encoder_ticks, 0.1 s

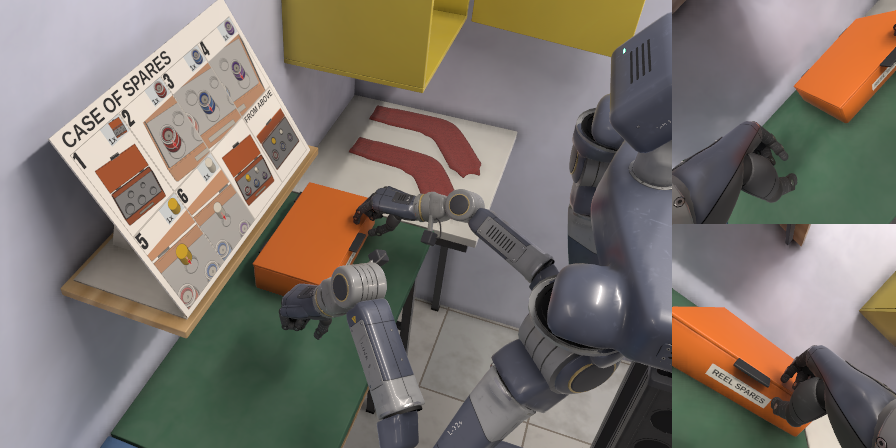R joints 80 -16 -56 108 27 -40 -43, 511 -242 77, 52 0 -85, 85 -1 52, 13, tips 15 29 124, 15 69 126, 6 44 74, -10 40 66, -21 39 59. L joints 39 44 -72 105 26 -82 31, 498 99 118, 0 -1 -100, -97 26 0, 12, tips 15 -28 124, 15 -66 125, 7 -44 74, -10 -40 66, -21 -39 59. Torso joints 592. Base. Camera 152 847 1132, 27 -69 -68, -93 -38 1
2953,1869,1409,3278,2351,1595,1562,13,15,29,124,15,69,126,6,44,74,-10,40,66,-21,39,59,2497,2547,1230,3248,2348,1118,2401,12,15,-28,124,15,-66,125,7,-44,74,-10,-40,66,-21,-39,59,592,0,0,2048

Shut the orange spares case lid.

2962,1880,1395,3257,2337,1595,1577,10,15,29,124,15,63,125,6,44,74,-10,40,65,-21,39,59,2493,2550,1233,3243,2350,1118,2401,11,15,-28,125,15,-66,125,7,-44,74,-10,-40,66,-21,-39,59,591,0,0,2048
